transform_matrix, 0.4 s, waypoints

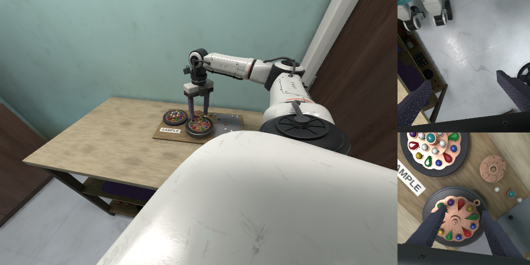R 382 -564 87, 0 0 -100, -48 -87 0, 70. L 416 309 455, 0 0 -100, 0 100 0, 128. Base. Head -61 43. Camera 110 -72 483, 36 -64 -68, -87 -49 0
right matrix: 0.875 -0.484 -0.005 0.382 -0.484 -0.875 0.002 -0.564 -0.005 0.000 -1.000 0.087; gripper: 0.070
left matrix: -1.000 0.000 0.001 0.416 0.000 1.000 -0.001 0.309 -0.001 -0.001 -1.000 0.455; gripper: 0.128
base: 0.000 0.000 0.000
head: -1.063 0.749

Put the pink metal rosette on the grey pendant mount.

right matrix: 1.000 0.025 -0.001 0.431 0.025 -1.000 0.000 -0.642 -0.001 0.000 -1.000 0.069; gripper: 0.071
left matrix: -1.000 0.000 0.000 0.417 0.000 1.000 0.000 0.308 0.000 0.000 -1.000 0.455
